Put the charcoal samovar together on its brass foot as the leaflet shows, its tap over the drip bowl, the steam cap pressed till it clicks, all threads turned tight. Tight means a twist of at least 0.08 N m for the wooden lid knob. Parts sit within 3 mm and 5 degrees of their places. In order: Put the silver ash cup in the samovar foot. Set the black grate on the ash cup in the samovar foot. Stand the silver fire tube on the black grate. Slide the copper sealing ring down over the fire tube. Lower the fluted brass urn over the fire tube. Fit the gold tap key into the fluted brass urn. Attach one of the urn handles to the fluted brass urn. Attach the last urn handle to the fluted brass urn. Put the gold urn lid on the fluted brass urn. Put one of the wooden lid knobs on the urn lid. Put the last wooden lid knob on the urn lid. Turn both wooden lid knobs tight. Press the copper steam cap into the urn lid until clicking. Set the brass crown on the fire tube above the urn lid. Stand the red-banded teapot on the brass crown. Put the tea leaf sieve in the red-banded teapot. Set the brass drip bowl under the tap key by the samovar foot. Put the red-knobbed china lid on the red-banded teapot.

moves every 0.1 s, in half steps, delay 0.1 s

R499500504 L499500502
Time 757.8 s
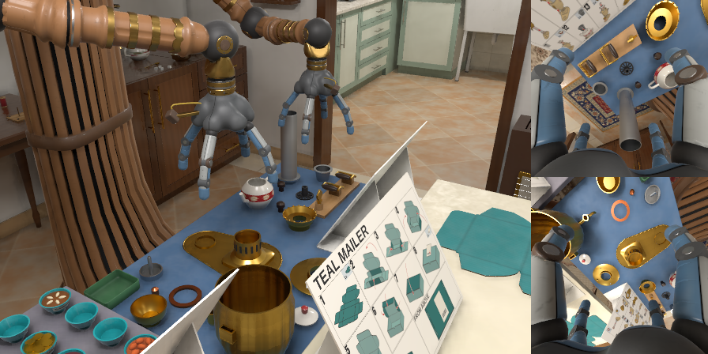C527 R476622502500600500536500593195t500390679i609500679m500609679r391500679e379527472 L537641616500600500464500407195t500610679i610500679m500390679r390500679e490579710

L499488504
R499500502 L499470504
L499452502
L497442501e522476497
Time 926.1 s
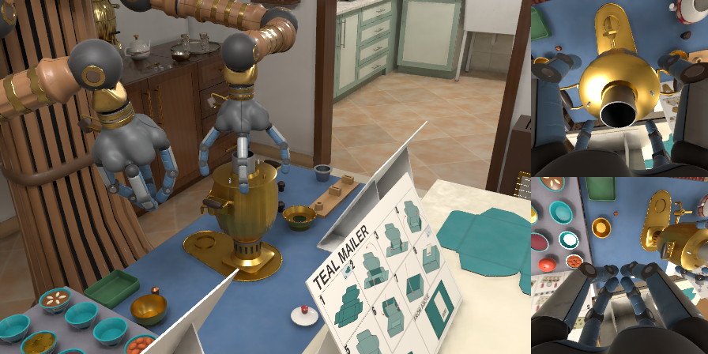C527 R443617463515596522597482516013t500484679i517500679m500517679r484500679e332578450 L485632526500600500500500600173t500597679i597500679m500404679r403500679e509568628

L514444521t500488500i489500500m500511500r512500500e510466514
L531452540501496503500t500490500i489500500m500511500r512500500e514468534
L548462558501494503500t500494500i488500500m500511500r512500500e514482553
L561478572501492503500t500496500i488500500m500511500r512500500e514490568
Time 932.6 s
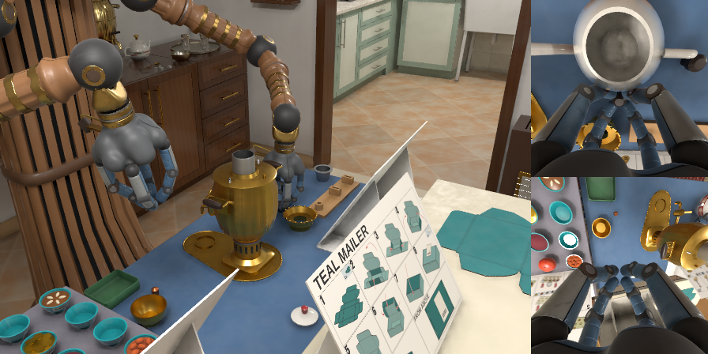C527 R443617463515597522597482516013t500484679i517500679m500517679r484500679e332578450 L509694591493600502478496598020t500520678i520500678m500480678r480500678e495600689

L501424498
L497410495e523458501
L492398487499498502500e527452494
L486396479e528454484
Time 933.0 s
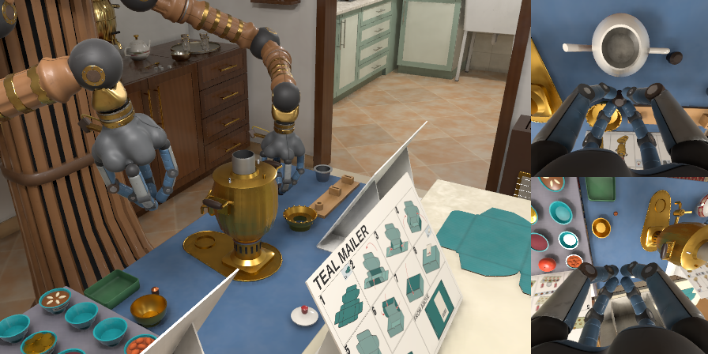C527 R443617463515597522597482516013t500484679i517500679m500517679r484500679e332578450 L509676590494600502478497597020t500520678i520500678m500480678r480500678e498593691

L480396472502498501500e528458473
L473400466502498501500e528460465
L467404460e529460457
L464406455499498502500e529460449
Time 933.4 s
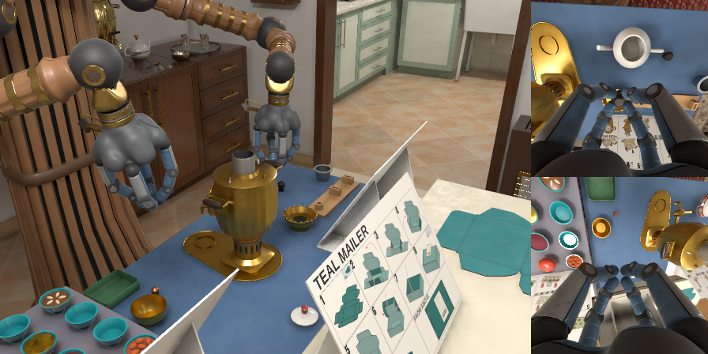C527 R443617463514597522597482516013t500484679i517500679m500517679r484500679e332578450 L505656585494600502476497597020t500520678i520500678m500480678r480500678e503584688

L460410449e528462440
L457414444500498500500e527462431
L455418439e523462421
L453422436e523454417
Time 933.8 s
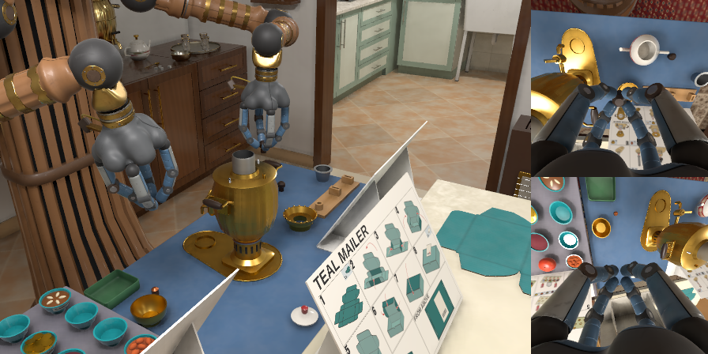C527 R443617463514597522597482516013t500484679i517500679m500517679r484500679e332578450 L497636574494600501475497597020t500520678i520500678m500480678r480500678e509576676

L451428431499498502500e525424416
L452432428e520422412
L451438423499498502500e509446402
L451448419499498502500e501462399
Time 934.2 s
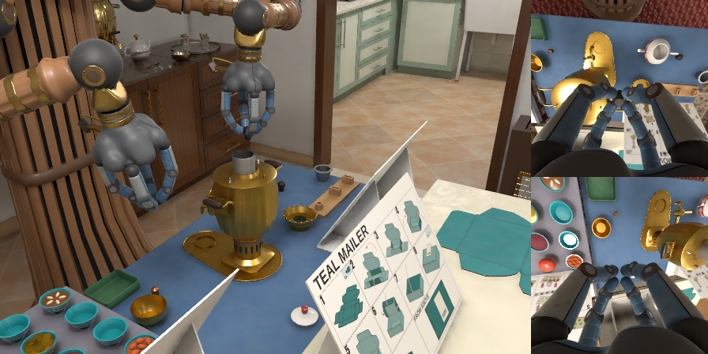C527 R443617463514597522597482516013t500484679i517500679m500517679r484500679e332578450 L486618556494600502473497596020t500520678i520500678m500480678r480500678e514562658

L455456412
L459466407500498500500
L466486403
L476506400498498499500e475494402
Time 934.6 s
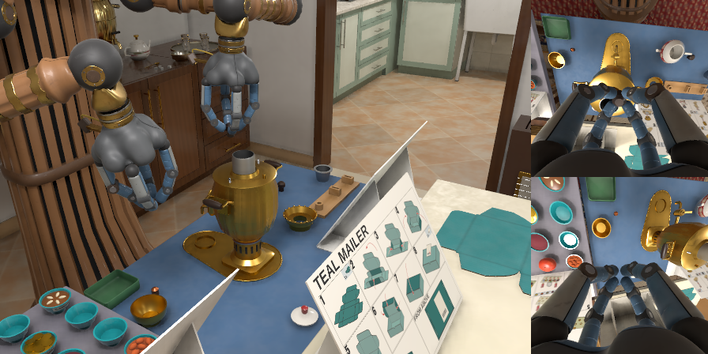C527 R443617463514597522597482516013t500484679i517500679m500517679r484500679e332578450 L476609536493600503472495596020t500520678i520500678m500480678r480500678e513555635

L492528409496496499500e475502420
L508544425e476512433
L515544448e483516461
L514534471
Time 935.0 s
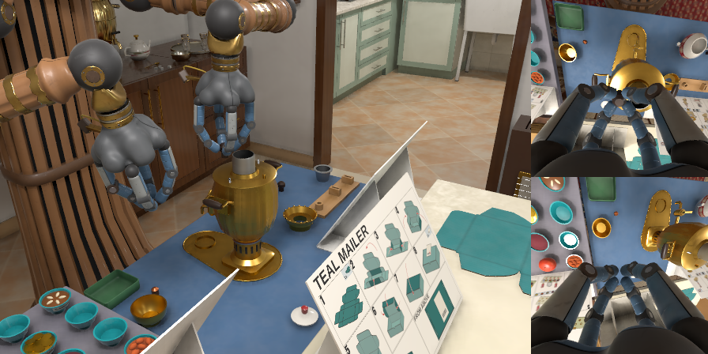C527 R443617463515597522597482516013t500484679i517500679m500517679r484500679e332578450 L475615517493600503470495595020t500520678i520500678m500480678r480500678e507556617

L509518490
L502508501
hold
hold
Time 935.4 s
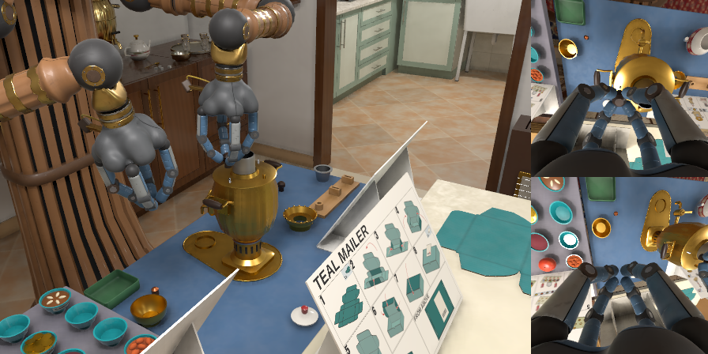C527 R443617463515597522597482516013t500484679i517500679m500517679r484500679e332578450 L477619514493600502470496595020t500520678i520500678m500480678r480500678e506557614

hold
hold
hold
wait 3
L497506501508500496500
